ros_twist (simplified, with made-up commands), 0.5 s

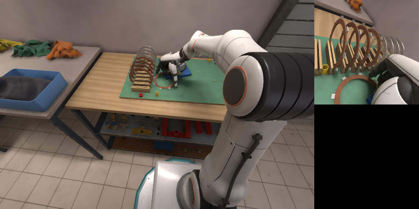R 634 166 804, -3 8 -100, 68 74 4, 100, tips 21 -16 175, 21 148 176, 9 62 106, -14 57 94, -30 55 84. Base. Head 5 52. Camera 17 164 1313, 62 6 -78, 9 -100 0

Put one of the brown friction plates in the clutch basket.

twist: {linear: {x: 0.000, y: 0.001, z: -0.016}, angular: {x: 0.00, y: 0.00, z: 0.00}}
gripper: {position: 0.099}
thumb: {thumb_x: 0.000, thumb_y: 0.000, thumb_z: 0.000}
index: {index_x: 0.000, index_y: 0.000, index_z: 0.000}
middle: {middle_x: 0.000, middle_y: 0.000, middle_z: 0.000}
ring: {ring_x: 0.000, ring_y: 0.000, ring_z: 0.000}
little: {little_x: 0.000, little_y: 0.000, little_z: 0.000}
cmd_vel: {linear: {x: 0.000, y: 0.000}, angular: {z: 0.000}}
head: {pan: 0.00, tilt: 0.00}
